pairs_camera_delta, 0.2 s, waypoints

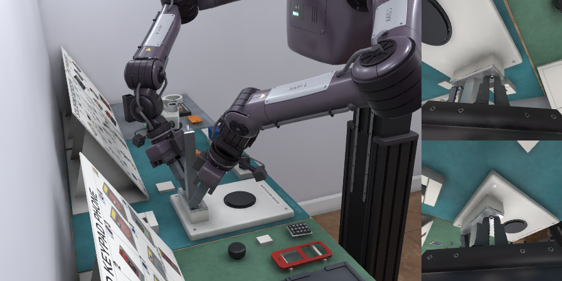R -57 103 1100, 46 88 11, 50 -36 79, 8. L -33 134 1026, -43 75 50, -32 39 -86, 8. Base. Camera 595, -4 -92 -39

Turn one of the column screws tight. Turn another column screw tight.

R: position x=+1 y=+1 z=-1 rotation rx=+1.0 ry=+24.6 rz=+9.9 grip=-8 | L: position x=+1 y=+0 z=+1 rotation rx=+0.8 ry=+24.3 rz=+10.5 grip=-8 | base forward=+0 left=+0 turn_left=+0.0
